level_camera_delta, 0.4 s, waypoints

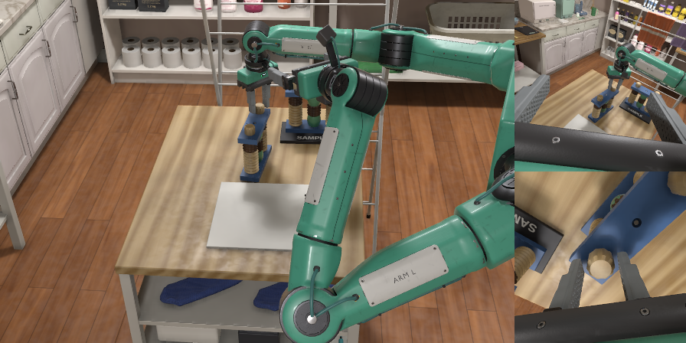R -26 972 1692, 0 100 0, -78 0 -63, 39. L 65 599 1187, -41 20 89, 91 -2 42, 110. Base. Camera 1135, -2 58 82, 100 3 0

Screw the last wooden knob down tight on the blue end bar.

R500499500500468500500 L500500500 B500500500
